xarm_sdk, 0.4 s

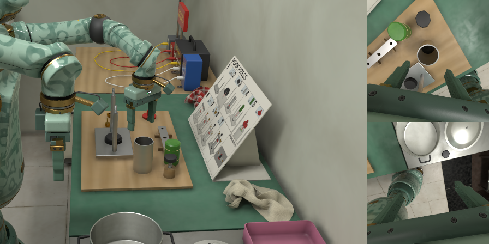R 279 -368 298, 0 0 -100, 0 -100 0, 110. L 496 50 172, -1 1 -100, -76 -65 0, 75. Base. Camera 329 -1328 875, 19 88 -45, 98 -17 8
right.set_servo_cartesian([278.9, -368.4, 297.7, -180.0, 0.0, 0.1])
right.set_gripper_position(850)
left.set_servo_cartesian([496.4, 50.0, 171.6, 179.9, 0.5, -49.6])
left.set_gripper_position(577)
base.move(0.0, 0.0, 0.0)

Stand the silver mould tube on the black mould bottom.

right.set_servo_cartesian([278.7, -367.7, 297.8, -179.9, 0.0, 0.1])
left.set_servo_cartesian([506.7, 43.1, 142.8, 179.9, -0.2, -50.1])
base.move(0.0, -0.1, 0.0)
